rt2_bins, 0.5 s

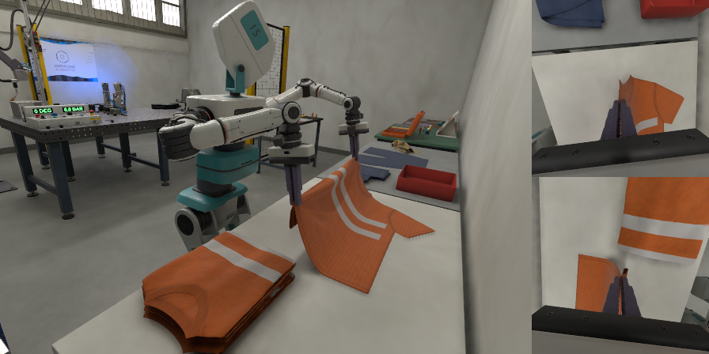R 473 -228 1006, 20 -1 -98, -98 3 -20, 6. L 496 403 1006, 22 -1 -98, 97 -3 22, 4. Base. Camera 772 -935 1349, -47 82 -34, 86 51 5

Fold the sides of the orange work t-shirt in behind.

0 99 129 104 129 131 128 245 100 129 103 128 126 128 255 128 128 128
